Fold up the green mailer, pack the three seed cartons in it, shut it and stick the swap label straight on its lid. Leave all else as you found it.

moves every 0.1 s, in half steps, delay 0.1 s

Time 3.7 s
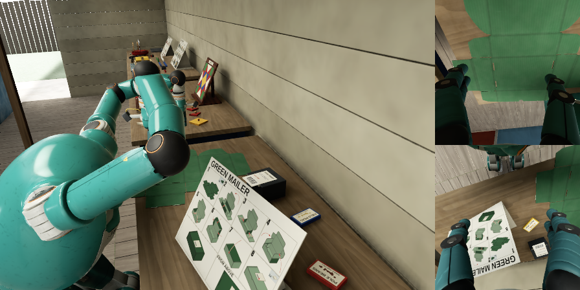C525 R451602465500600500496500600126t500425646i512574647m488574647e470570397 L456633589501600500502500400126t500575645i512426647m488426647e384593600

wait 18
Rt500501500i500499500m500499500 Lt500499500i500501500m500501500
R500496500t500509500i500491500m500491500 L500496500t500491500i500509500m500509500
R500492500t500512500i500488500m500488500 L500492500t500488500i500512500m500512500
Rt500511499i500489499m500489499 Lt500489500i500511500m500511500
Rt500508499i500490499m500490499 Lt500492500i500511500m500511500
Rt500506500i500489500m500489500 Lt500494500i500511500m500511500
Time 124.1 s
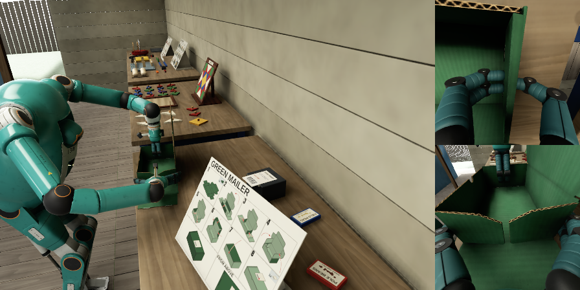C525 R430671543487531594599500514126t500407633i512591636m488589637e378631450 L423670600499600506485494599005t500511628i512489628m488489628e379618656

L500510506494498500500t500497500i500504499m500503500
Rt500502501 L500510506494500500500t500498500i500502499m500501500
L500510506496500500500t500499501i500502500m500501500
Lt500500501i500501500
Ri500499501 Li500501501m500500501
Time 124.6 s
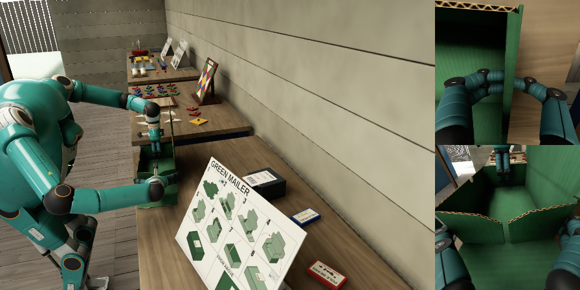C525 R431671543486531594599500514126t500407633i512589636m488589637e378631450 L423671600500600499485501599006t500511629i512489628m488488629e377619659

L500506504
Rm500497502 L500506504500500500500i500500501
Ri500499501 L500504502487500485500i500501500
L500502502470502466500
L500500502461506455500
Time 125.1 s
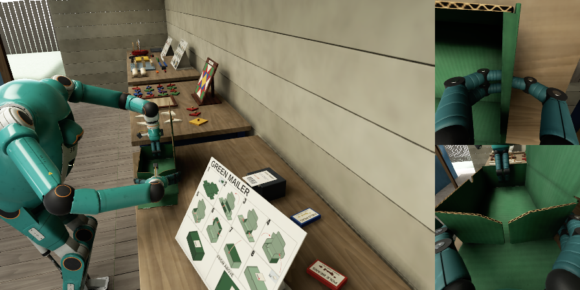C525 R431671543487531594599500514126t500407633i512590636m488589637e378631450 L423671600508599492485509599007t500512629i512488629m488488630e375620661

Rm500496502 L502498502459510453500
L502498500461512453500
Rt500501501 L502500500463514456500
L502500498476510470500
Ri500499501
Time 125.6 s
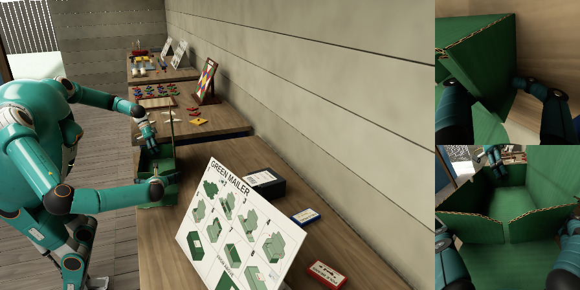C525 R431671543487531594599500514126t500407633i512590635m488588637e378631450 L425670600543580458506544590010t500514630i512486630m488486631e351627679

hold
hold
L500506500
L500512500t500494497i500505498m500504497
L498514498t500494497m500505497
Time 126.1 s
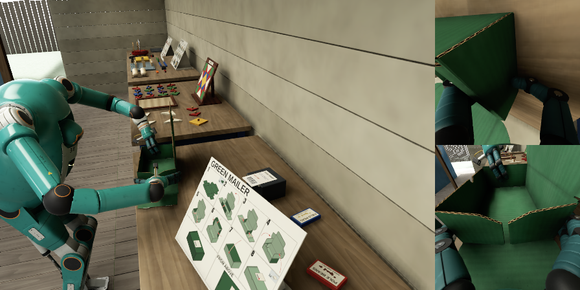C525 R431671543487531594599500514126t500407633i512591635m488588637e378631450 L425670599545578457508545589011t500514630i512486631m488486631e348628680

L498516498i500506498
Lt500495499
Lm500506497
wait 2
L496516498
L496518498
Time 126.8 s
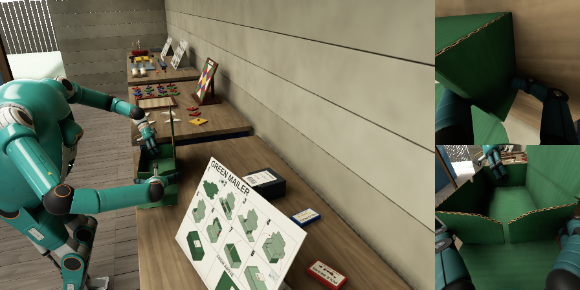C525 R431671543487531594599500514126t500407633i512591635m488589637e378631450 L425671600546578457508545589010t500512628i512486631m488485631e348628680

Ri500498502 L496520498
L496522498
hold
Lt500497501i500507496
Ri500497501
hold
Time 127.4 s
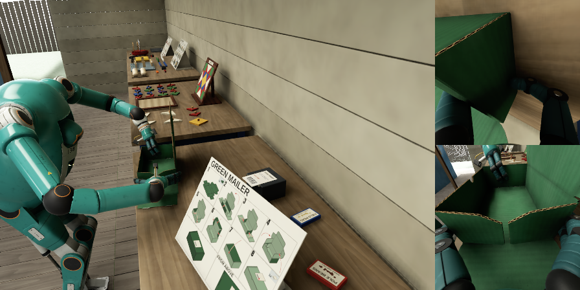C525 R431671543487531594599500514126t500407633i512590636m488589637e378631450 L425671600546578457508545589009t500512627i512486631m488485631e348628680

Lt500496501i500508496m500508496
L496512498t500491498i500512494m500512494
L496506498t500486495i500516491m500516491
L496502498t500486494i500516490
L498500498
L498500498
L500498498
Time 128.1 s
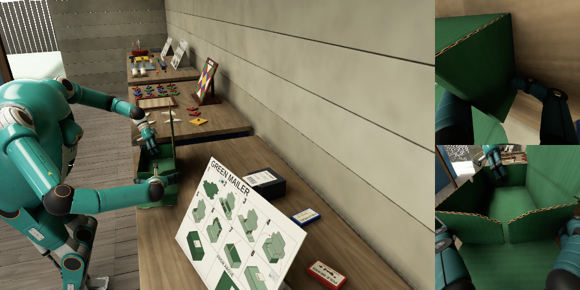C525 R431671543487531594599500514126t500407633i512590636m488588637e378631450 L425671600545579457508544589009t500512628i512486631m488486631e348628680

hold
L500498498
Rt500502502
Ri500499501
Rt500503502 L500500498t500487495m500514491
L500508498t500490496i500513492m500512492
L500514498496502500500t500491497i500511492m500511493
L498522498t500493499i500510494m500510494
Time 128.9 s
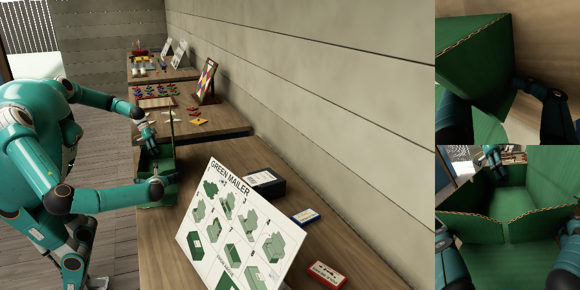C525 R431671543487531594599500514126t500407633i512590636m488588637e378631450 L425671600545578458508544589009t500512628i512487631m488486631e348628680

Rm500497502 L498528498t500494500m500509494
L498534498t500493497i500508496m500508496
L498538498t500493498i500508497m500508497
Lt500494499i500508497m500507497
Rm500496502
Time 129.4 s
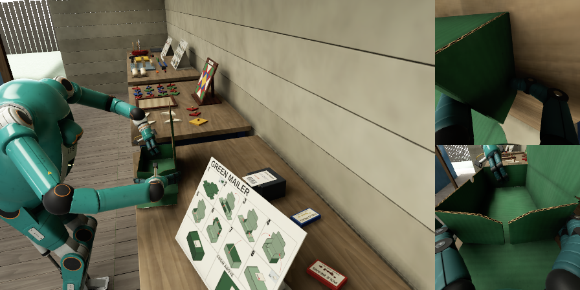C525 R431671543487531594599500514126t500407633i512591635m488589637e378631450 L425672600546578457508545589009t500511625i512485630m488485630e348628679

L496534498t500495501
Rt500502501 Li500508497m500507497
hold
L496540498
Rm500496503 L496544498
Ri500497501
Rm500495503 L496544498
hold
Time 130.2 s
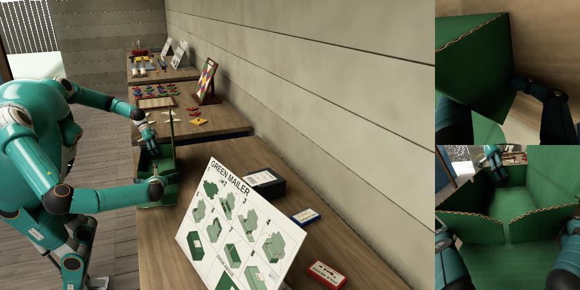C525 R430671543487531594599500514126t500407633i512590635m488589637e378631450 L425672600545578457508545589009t500511625i512485630m488485631e348629679

hold
L496526498t500497502i500507498m500506498
L496510498m500505498
L496500498t500498502i500506499
Rt500501501i500499501m500495502 L498490498500500500500
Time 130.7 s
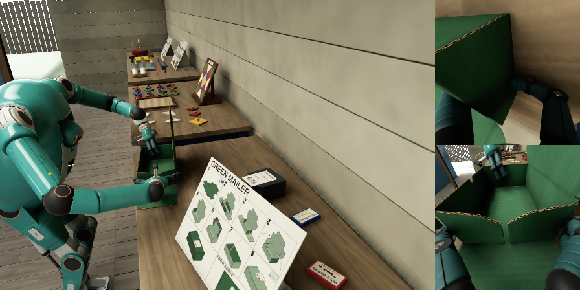C525 R431671543487531594599500514126t500407633i512590635m488588637e378631450 L425672600544579457507545589009t500512626i512485631m488485631e349628679

L498488498513494515500i500504498m500504498
L498490498526488532500
L500498500535486542500
Rt500503502i500500501m500497502 L498500502541488547500m500503499
L498500502543492549500i500502499m500502499
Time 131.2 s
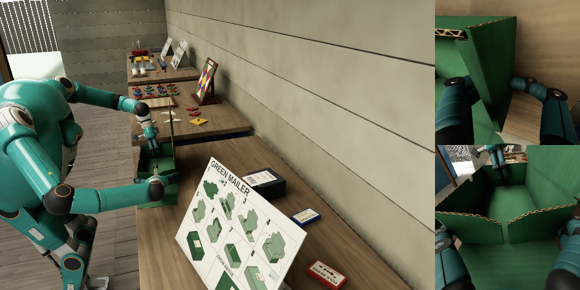C525 R431671543486531594599500514126t500406632i512590636m488587637e378631450 L424671600526594477491526596008t500512629i512487631m488487630e361624673

Rm500498502 L498498502539494547500t500497498m500501500
Rt500503502 L498498502524496530500
L498500502509500511500
Rt500503502i500499500 L498502502
Rm500498501
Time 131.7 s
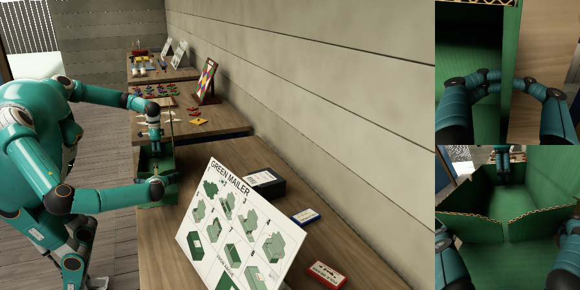C525 R431671543486531594599500514126t500406633i512590636m488588638e378631450 L423671600500600500484500599007t500511628i512487631m488487630e377619659

Rt500503502 Lt500498499i500501500
Lt500499500m500501500
Rt500503502 Lt500501500i500499500m500499500
Rm500498501 Lt500502500i500498500m500498500
Rm500498500 Lt500504500i500496500m500496500
Rt500503502 Lt500504500m500496500
hold
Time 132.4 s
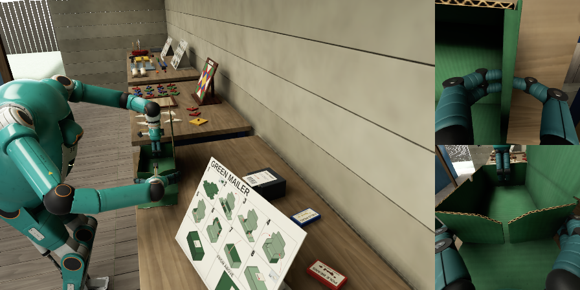C525 R431671543486531594599500514126t500407633i512590636m488588637e378631450 L423670600500600500485500599011t500513629i512485631m488485631e377619659

Lt500503500m500499500
hold
Lt500502501
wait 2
Rt500497497i500506497m500507497 L500476500t500503500i500497500m500498500
Rt500496496i500507496m500509496 L502450500t500504500i500496500m500497500
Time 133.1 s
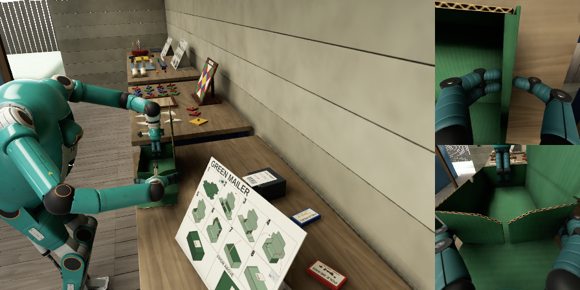C525 R431671543486531594599500514126t500407633i512590636m488588636e378631450 L423671600500600500484500599018t500518629i512483631m488482631e377619659

Rt500492492i500512492m500514491 L502434500500502500500e516454505
R500500498t500493494i500508495m500509494 L498430498500506500500t500503500i500497500m500497500e515438509
R505496484i500504497m500505497 L489438489496530498500e509448513
R508492468 L479456477488556497500t500502500
R507488448496500498500 L474474468486572497500
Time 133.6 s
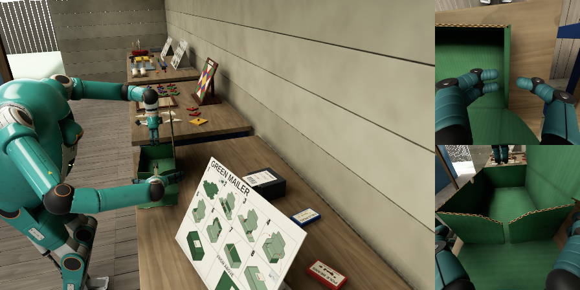C525 R431670542486531594599500514126t500400626i512602628m488603628e378631450 L422654599501600498494502600027t500522629i512478631m488478631e380607661

R506478436490498497500i500501499 L474482466486576495500i500499499m500499499
R501474428478498497500 L470490464490576493500
R497470430468500496500e493422449 L469496460493576492500m500499500
R494470437464500496500 L467502454495578490500
R491478451468500496500 L467510450497578488500
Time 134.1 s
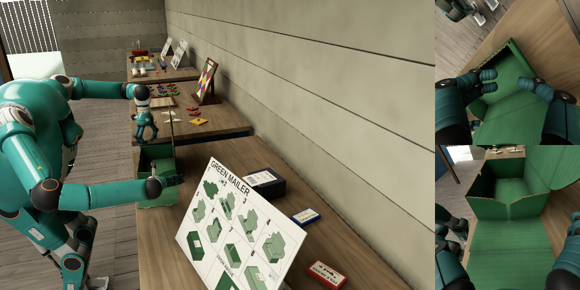C525 R432665525487545588599500515126t500399626i512601630m488603629e376619440 L414649589502599487560509579029t500524629i512477630m488477630e380607662

R496488476480500499500 L467518448499574484500
R499496492 L469522448501568482500
R500500500500500500500 L475522454501558486500
L482518467501544488500
L489510483501524492500
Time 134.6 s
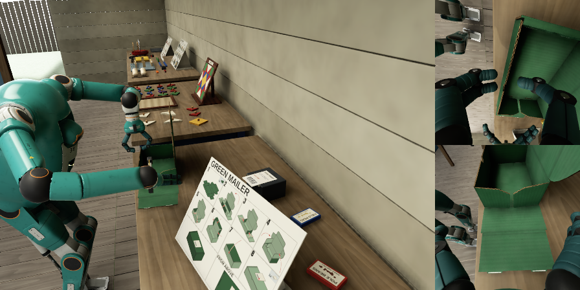C525 R431662518488559580599500514126t500399626i512601630m488603629e375610435 L406654576507599485597497525030t500524629i512477630m488477631e383610655

L496502494
hold
hold
Rt500499500m500499500
Rt500502503i500498502m500496503
Rt500511510i500489508m500487509
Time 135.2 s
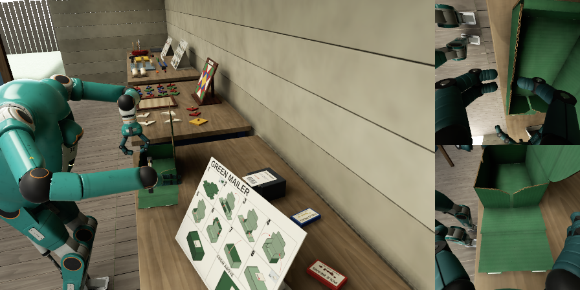C525 R431662518488558580599500514126t500398626i512601630m488602629e375610435 L405655573509598484599493515030t500524629i512477630m488477631e383610654

Rt500521516i500479514m500479514
Rt500523515i500476514m500477514
Rt500516510m500483509
Ri500491505
Rm500496502
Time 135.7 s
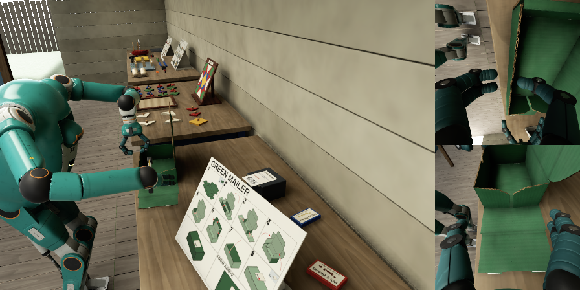C525 R431662518488558580599500514126t500423644i512576645m488576645e375610435 L405655573509598484599493515030t500524629i512477630m488477631e383610654

hold
R500500498498498496500t500505500i500495500m500494500 L502504500500500502500t500499500
R498496494495486482500t500505500i500494500m500494500 L512518499499500510500i500501500m500501500
R497492488492474467500t500508500i500492500m500492500 L518532497497500518500t500496500i500504500m500504500
R495492484490468461500t500511500i500488500m500488500 L514542499t500496498i500503499m500503499
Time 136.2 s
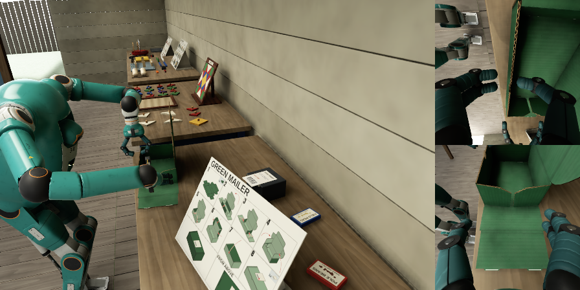C525 R431662517488561578597491522122t500429645i512569647m488568647e374609435 L407658573504599483599498515028t500523629i512478630m488477631e383611654

R495492482491466459500t500510500i500488500m500488500 L504544500500500504500t500498500i500503500m500503500
R493494478490464461500t500508500i500489500m500488500 L498532500t500497500i500504500m500505500
R494496476490464461500t500506500i500489500m500488500 L500516500i500504501
R496498474492464461500t500506500i500489500m500488500 Lt500497500i500504500m500505500
R496498472494464462500t500506500i500489497m500488495e491484489 Lt500497500i500505500m500505500
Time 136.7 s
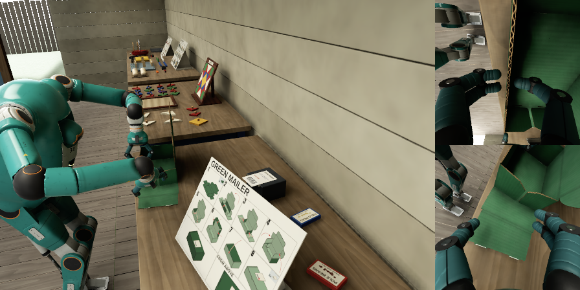C525 R430660511489572569576461553090t500443646i512551647m488550647e373606433 L408666573501599483599502515018t500518629i512483630m488484630e382615653

R500496474494462464500t500508500i500489492m500488490 Lt500497500i500505500m500505500
R504494476494462464500t500509500i500487486m500488486 Lt500497500i500505500m500505500
R501496478494460466500t500509496i500495493m500496493 Lt500496500i500505500m500505500
R498498476494460468500t500509493i500496494m500497494 Lt500496500i500505500m500505500
R496500474494458468500t500509490i500498496 Lt500496500i500505500m500505500
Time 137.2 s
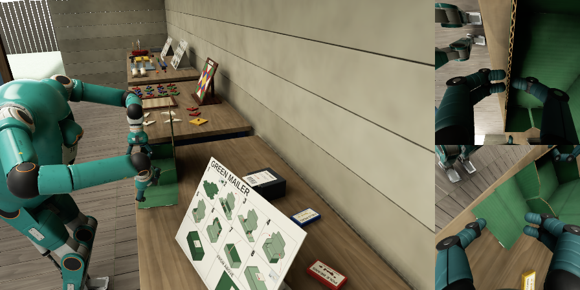C525 R430660504491578562535445575061t500456644i512535635m488534634e371603431 L408666573501599483599502515006t500513629i512490630m488491631e382616653

R492502471492458467500t500507491 Lt500496500i500505500m500501500
R488504471492458467500 Lt500496500m500499500
R486506471494460472500t500503495i500500499 Lt500497498i500503498m500504498
R491506481497476484500t500502498 L498502500t500491493i500507494m500509495
R498502494498492496500t500502502i500497499m500498499 L498502500500500498500t500486489i500512491m500513492
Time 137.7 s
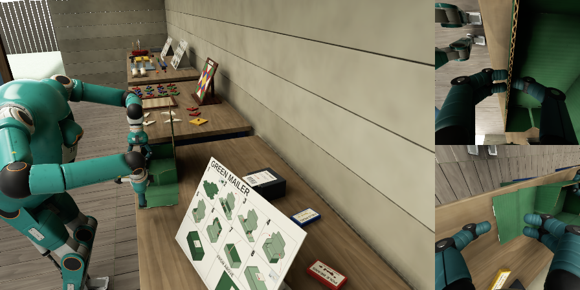C525 R427661496492584554489446583049t500466632i512532631m488532631e367601428 L408666573501599483599502515000t500510630i512494631m488493630e382616653

Rt500499501i500500499m500500499 L498504500t500486489i500512492m500512492
Rt500501498i500501500m500501500 L500504500500500498500t500485489i500513492m500513492
Rt500500497i500501500 Lm500513493
R500500500
Rt500500499
hold
R500502500 L500500500
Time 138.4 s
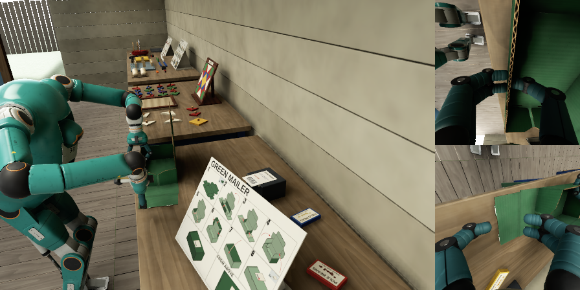C525 R427661496491584553488446583048t500467630i512532631m488532631e367601428 L407666573502599483599501515000t500509629i512494630m488494630e382616653

R500512506504500500500 L502484500
R501522512506500500500 L504466500
R501530516504500500500e506514506 L504458500
R499534518504500500500 L504462500
R498536524 L504472500
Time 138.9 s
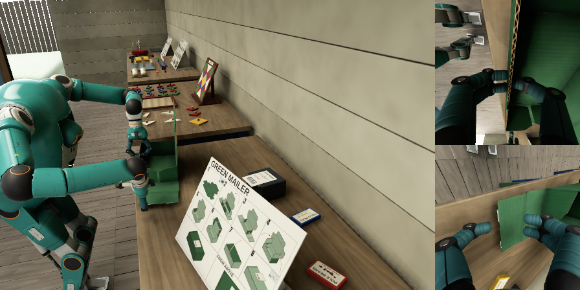C525 R427666499491582556488443581048t500467630i512532631m488532631e368604429 L408659573502599483599501515000t500509629i512494630m488495630e383613653

R496538526500500500500 L502482500500498498500
R494526534
R493510540 L500496500
R496500538
R496498530
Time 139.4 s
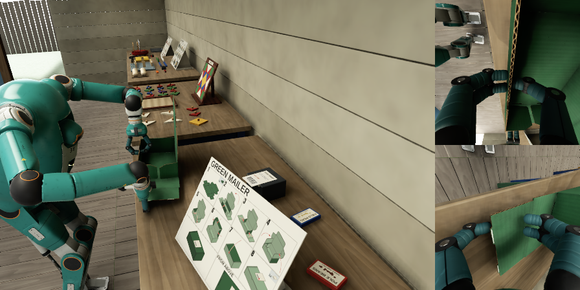C525 R426672508491582557488443581048t500467630i512532631m488532631e370610432 L408656573503599483599500516000t500509629i512494630m488495630e384610653

R497488516502500500500
R500476504504500500500
R502468502506500500500 L498506500
R500468506506500502500 L496514500
R499468510506500502500 L496526500
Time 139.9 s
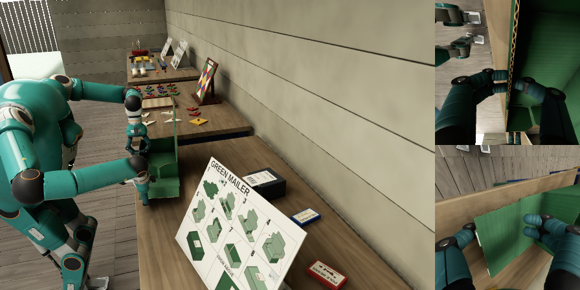C525 R425668511491580559488441580048t500467630i512532631m488532631e371609432 L408656573503599483599500516000t500509629i512494630m488495630e384611653

R499466518508500501500 L496532500
R496458536510500501500 L494536500
R492454556514500503500e513496509 L496536498
R490462563514500503500 L498528498
R490472563514500501500 L498520500
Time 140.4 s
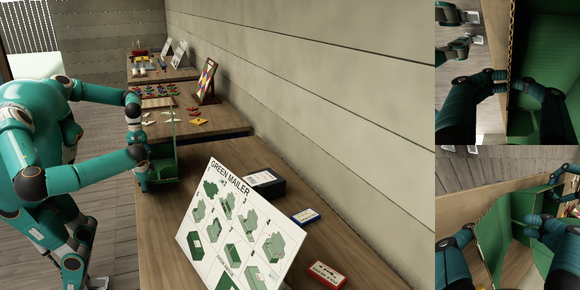C525 R424656520490574566489433573049t500466630i512532631m488532631e373607433 L407665573503598483599500516000t500509629i512494630m488495630e382615653

R490480561514500501500t500502499 L498514500
R492486560514500503500
R493494554512498503500
R495496546510498501500
R496498534506500500500
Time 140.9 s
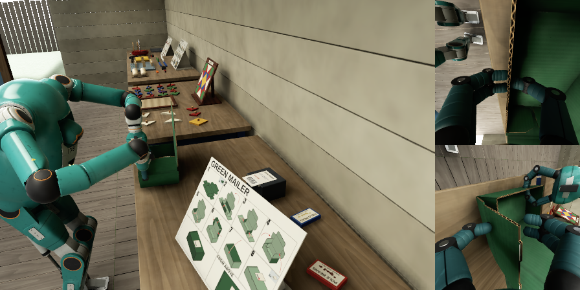C525 R422652536488566574490425565048t500467629i512532631m488532631e377612438 L407666573503598483599499516000t500509629i512494630m488495630e382616653

R499502516
R503510484498500500500
R509518452494500500500t500500501m500499500
R510524441490500497500e483480477
R510522437486500497500e483476477
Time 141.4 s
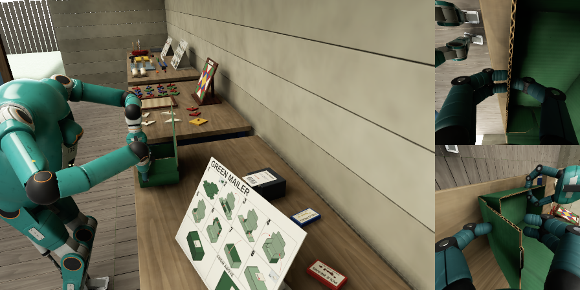C525 R422654535488566574490425566047t500467629i512532631m488532631e376614438 L407666573504598483599499516000t500509629i512494630m488495630e382616653

R513496427488500499500t500502500i500498499m500498499e480466475
R514468415490500499500t500504499i500496499m500497499
R513452417488500497500t500504499i500496499m500496499
R513452423486500497500t500499500i500500501m500500501
R518478415484500499500t500498500m500501501
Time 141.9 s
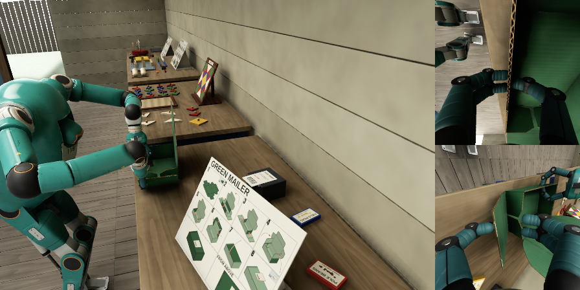C525 R426649512490575565488434574041t500470629i512529630m488529630e371603431 L407666573504598483599499516000t500510629i512495630m488495630e382616653

R522508409484500499500
R514516441490500499500i500501500m500501500
R505508480
R502502498498500500500
hold
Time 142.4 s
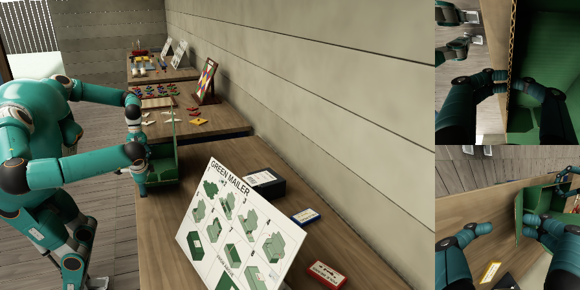C525 R429650497491581558488441580045t500468629i512530631m488530631e368598428 L407666573504598483599499516000t500510629i512495630m488495630e382616653

R502502498498500500500
R511518487490498497500
R520536473482496497500
R520548475478496497500
R515554485476498496500
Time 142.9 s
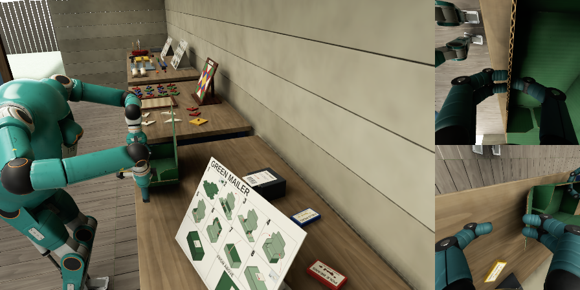C525 R431655493491586551485449585045t500468629i512531631m488530631e369599429 L407666573504598483599499516000t500509629i512495630m488495630e382616653

R508564499474500496500e519512513
R505566512476500496500
R504540528492500497500
R505506540508500501500
R507478551512500503500
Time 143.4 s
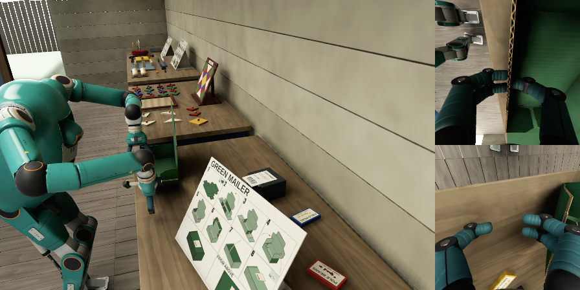C525 R433668496493593537483462591045t500468629i512530631m488530631e374604433 L407666573503598483599499516000t500509629i512495630m488495630e382616653

R508460561510500503500
R510454569506500500500 L500512502
R507456577 L500514502
R502458588504500500500 L502514502502500504500
R496464594506500502500e538500539 L504512502500498506500
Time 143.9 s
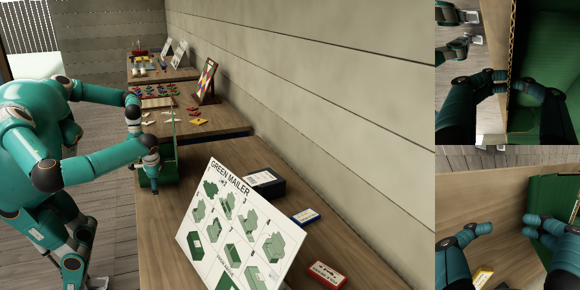C525 R435657514492590543484456588045t500468629i512530631m488530631e381605439 L407666573503598483599499516000t500509628i512494630m488495630e382616653

R495478576506500502500 L506512502500496506500
R499490554 L506510502
R501500552 L504510502502498504500
R502504560
R502518556
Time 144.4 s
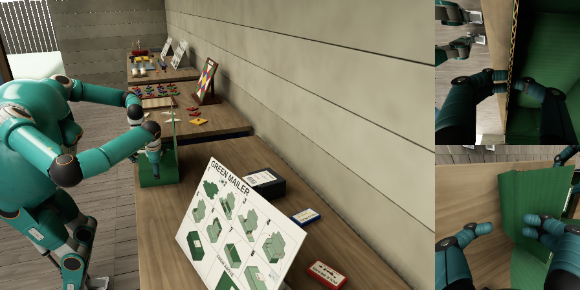C525 R434653533491588546484453587045t500468629i512530630m488530631e389607449 L408666573500599483598503518000t500509628i512494630m488494630e382616652

R501528544
R500532530 L502510502500500500500
R499530518
R499526510496500500500i500501501
R502522504492500499500
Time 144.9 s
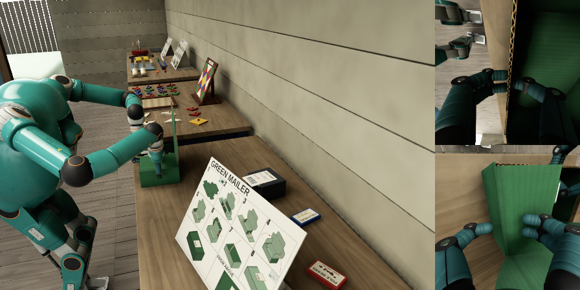C525 R434659542491588546484453587045t500468629i512530630m488530630e393611456 L408666573500598483598503518000t500509628i512494630m488495630e382616652

Ri500501501
Rm500501500
R502504498498500500500m500501501
hold
R502504498496500500500t500504500i500497500m500497500
R502508500490500497500t500505499
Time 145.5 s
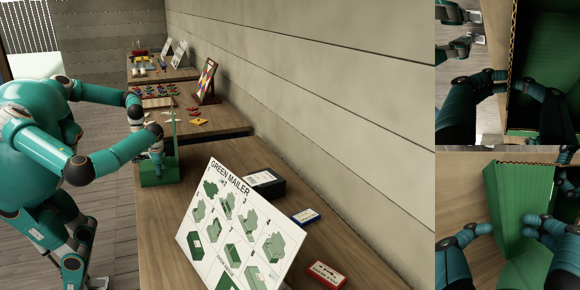C525 R434661543492590543484456588045t500468629i512531630m488531630e394612457 L408666573500598483598503518000t500509628i512494630m488495630e382616652

R504512500482500497500t500509497i500494498m500494498
R504518500470498496500t500512496i500490497m500490497
R502522500460500493500t500512495i500489496m500489496
R502526500462500494500t500510496i500490497m500490497
R502532498468500494500t500505499i500494499m500494499
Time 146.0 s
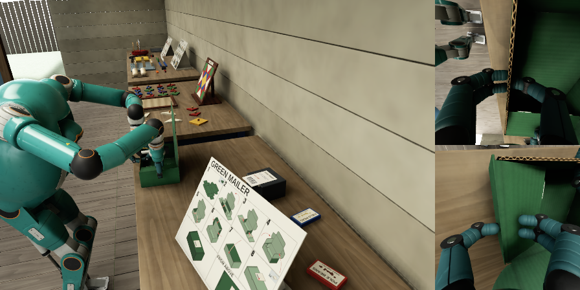C525 R434664543495597524482475595026t500480625i512523628m488523628e398609464 L408666573500598483598503518000t500509628i512494630m488495630e382616652

R502536496471502490500t500506500i500494499m500494499
R502536496475502484500t500506500i500495501m500495501
R502528496487500479500t500508498i500494500m500494500
R502520496504500476500t500508498i500493500m500493500e489504477
R502518494516498473500t500510496i500491498m500492498
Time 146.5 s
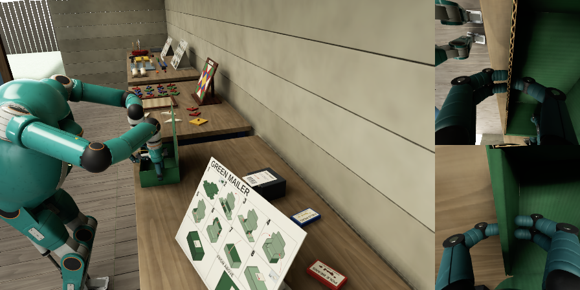C525 R435670542508600503481499598016t500484626i512518627m488518627e402608471 L408666573500598483598503518000t500509628i512494630m488495630e382616652

R505518492522496473500i500490498m500491498
R505516490524494477500t500511495i500489497m500490496
R507512490523494481500
R507510490523492483500
R507510490525490488500t500511495i500486495m500489494
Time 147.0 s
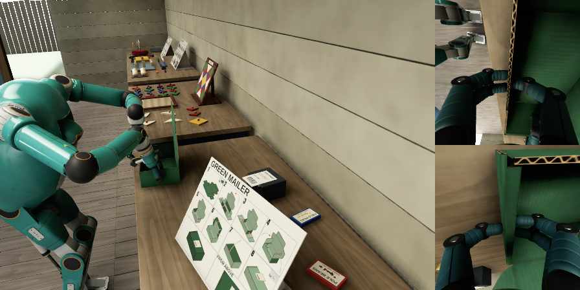C525 R435670542529593523476484596016t500485626i512520628m488517630e394611457 L408666573500598483598503518000t500509628i512494630m488495630e382616652

R509510493526490494500
R508510493526488498500 L500510502
R506510494528486500500
R506510494528486500500t500509498i500484493m500487493
R506508494518492499500
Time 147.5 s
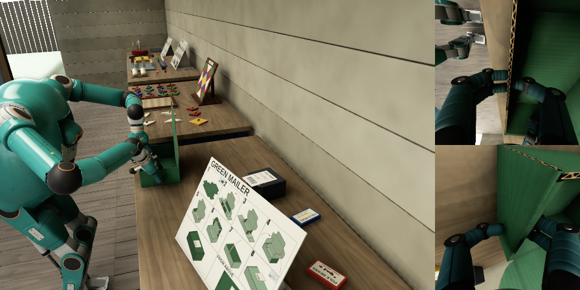C525 R436670542530583548466462586016t500487624i512521630m488519631e386612447 L408666573500598483598503518000t500509628i512494630m488495630e382616652

R506508494508496499500
Rt500507500i500482490m500485490
hold
R506508496496500502500t500505500i500486493m500488493 Lt500486491i500513493m500513492
R504508500479508511500t500502500i500495498m500496498
